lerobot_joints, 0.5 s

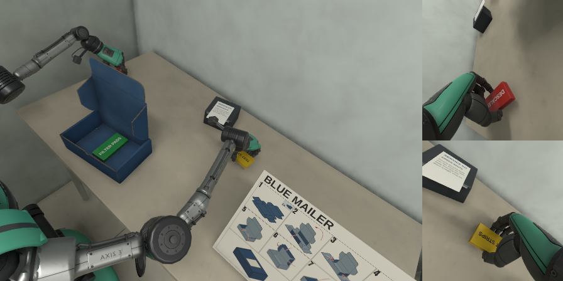R joints 82 31 -54 54 49 -62 20, 756 -278 49, 1 0 -100, 100 -4 1, 45, tips 15 16 125, 21 76 125, 4 76 125, -13 76 121, -28 73 109. L joints 72 37 -24 48 69 -71 -76, 715 392 48, 29 17 -94, -52 85 -1, 25, tips 15 -19 124, 15 -73 125, 6 -45 62, -10 -42 56, -22 -42 51. Torso joints 164. Base. Camera 209 -495 775, 54 35 -76, 66 -74 13
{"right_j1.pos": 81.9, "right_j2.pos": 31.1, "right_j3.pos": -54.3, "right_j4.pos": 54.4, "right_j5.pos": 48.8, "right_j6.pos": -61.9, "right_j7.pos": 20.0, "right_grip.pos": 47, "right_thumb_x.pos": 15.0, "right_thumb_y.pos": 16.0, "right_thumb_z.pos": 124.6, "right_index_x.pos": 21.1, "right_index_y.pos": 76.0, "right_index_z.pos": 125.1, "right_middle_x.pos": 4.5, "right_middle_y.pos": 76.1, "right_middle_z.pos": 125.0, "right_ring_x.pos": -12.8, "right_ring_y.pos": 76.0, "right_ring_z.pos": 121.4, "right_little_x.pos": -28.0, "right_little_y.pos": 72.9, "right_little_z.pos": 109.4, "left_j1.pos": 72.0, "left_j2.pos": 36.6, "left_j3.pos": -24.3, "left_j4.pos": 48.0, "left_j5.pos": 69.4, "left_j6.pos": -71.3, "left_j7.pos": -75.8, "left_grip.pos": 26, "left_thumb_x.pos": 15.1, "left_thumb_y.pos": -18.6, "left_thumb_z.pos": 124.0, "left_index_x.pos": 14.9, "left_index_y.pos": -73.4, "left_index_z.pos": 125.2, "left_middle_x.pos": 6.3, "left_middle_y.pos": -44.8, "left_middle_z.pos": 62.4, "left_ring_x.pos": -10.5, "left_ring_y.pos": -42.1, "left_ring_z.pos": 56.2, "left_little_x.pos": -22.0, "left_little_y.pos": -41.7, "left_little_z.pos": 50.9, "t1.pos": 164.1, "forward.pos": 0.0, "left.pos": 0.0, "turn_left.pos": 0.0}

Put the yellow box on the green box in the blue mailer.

{"right_j1.pos": 77.6, "right_j2.pos": 43.9, "right_j3.pos": -53.7, "right_j4.pos": 83.7, "right_j5.pos": 52.1, "right_j6.pos": -71.2, "right_j7.pos": 29.0, "right_grip.pos": 31, "right_thumb_x.pos": 14.6, "right_thumb_y.pos": 28.1, "right_thumb_z.pos": 123.1, "right_index_x.pos": 21.0, "right_index_y.pos": 69.7, "right_index_z.pos": 124.2, "right_middle_x.pos": 4.7, "right_middle_y.pos": 72.1, "right_middle_z.pos": 124.3, "right_ring_x.pos": -12.6, "right_ring_y.pos": 74.5, "right_ring_z.pos": 121.8, "right_little_x.pos": -27.9, "right_little_y.pos": 72.8, "right_little_z.pos": 109.4, "left_j1.pos": 55.9, "left_j2.pos": 51.1, "left_j3.pos": -20.5, "left_j4.pos": 83.0, "left_j5.pos": 70.3, "left_j6.pos": -72.5, "left_j7.pos": -49.1, "left_grip.pos": 10, "left_thumb_x.pos": 16.0, "left_thumb_y.pos": -30.6, "left_thumb_z.pos": 122.1, "left_index_x.pos": 16.1, "left_index_y.pos": -62.9, "left_index_z.pos": 123.4, "left_middle_x.pos": 6.3, "left_middle_y.pos": -44.3, "left_middle_z.pos": 63.1, "left_ring_x.pos": -10.7, "left_ring_y.pos": -42.3, "left_ring_z.pos": 56.1, "left_little_x.pos": -21.4, "left_little_y.pos": -41.3, "left_little_z.pos": 51.1, "t1.pos": 163.2, "forward.pos": -0.2, "left.pos": 0.0, "turn_left.pos": 0.0}
